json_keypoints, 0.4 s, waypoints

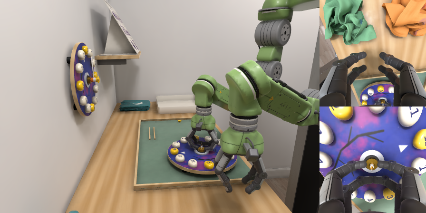R 434 8 44, 0 0 -100, 91 -42 0, 20, tips 20 -19 132, 18 17 132, -18 5 127, -18 -6 127. L 431 339 123, 0 0 -100, 98 -18 0, 29, tips 19 23 147, 18 -23 146, -18 -23 146, -18 22 146. Base. Camera 643 784 463, -5 -96 -29, -100 6 -2
{"right": {"points": [433.5, 8.0, 163.7, 416.1, 16.5, 43.6, 452.0, -0.1, 43.8], "thumb": [19.5, -18.9, 131.6], "index": [18.4, 16.7, 131.9], "middle": [-18.4, 5.3, 126.9], "ring": [-18.4, -6.0, 127.4]}, "left": {"points": [431.2, 339.6, 242.6, 455.4, 334.7, 122.6, 406.8, 343.5, 122.6], "thumb": [18.6, 22.8, 146.6], "index": [18.4, -22.6, 146.4], "middle": [-18.4, -22.8, 146.5], "ring": [-18.4, 22.3, 146.4]}, "base": [0.0, 0.0, 0.000]}

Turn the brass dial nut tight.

{"right": {"points": [439.9, 6.1, 163.5, 416.5, 8.1, 43.5, 463.8, 4.8, 43.6], "thumb": [19.2, -23.7, 131.9], "index": [18.4, 21.2, 132.1], "middle": [-18.4, 9.8, 127.2], "ring": [-18.4, -10.5, 127.7]}, "left": {"points": [431.6, 339.5, 242.5, 455.6, 334.7, 122.5, 407.1, 343.4, 122.6], "thumb": [18.6, 22.2, 146.5], "index": [18.4, -22.9, 146.5], "middle": [-18.4, -23.2, 146.6], "ring": [-18.4, 22.2, 146.3]}, "base": [-0.1, 0.0, 0.000]}
